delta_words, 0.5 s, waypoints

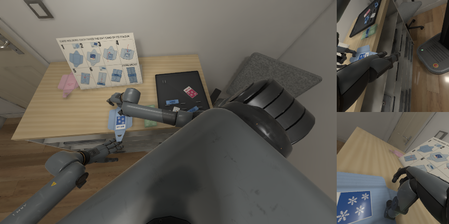R -310 654 368, -19 98 1, -86 -17 49, 34, tips 17 12 111, 27 81 113, 6 44 75, -13 40 66. L -337 672 66, -25 96 -12, -66 -26 -71, 47, tips 71 -87 87, 34 -146 93, 6 -156 98, -22 -148 92. Base. Camera 1529, 0 89 45, 100 0 0

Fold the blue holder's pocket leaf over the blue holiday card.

R down 8 tipaway 0 open 1t501500500i500500500m500500499r500500500 L right 0 close 1i500500500m500499498r500500501 B500500500
